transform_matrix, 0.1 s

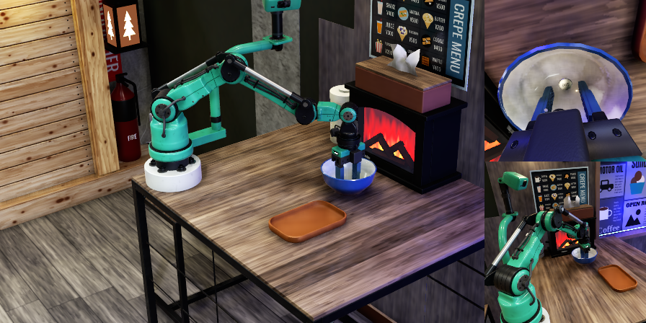R 320 310 776, 0 0 -100, 0 -100 0, 40. Camera 1651 -854 1694, -76 49 -44, 56 83 -4
matrix: 1.000 0.000 0.000 0.320 0.000 -1.000 0.001 0.310 0.000 -0.001 -1.000 0.776; gripper: 0.040

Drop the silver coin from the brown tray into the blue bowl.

matrix: 1.000 0.001 0.002 0.320 0.001 -1.000 0.001 0.310 0.002 -0.001 -1.000 0.790
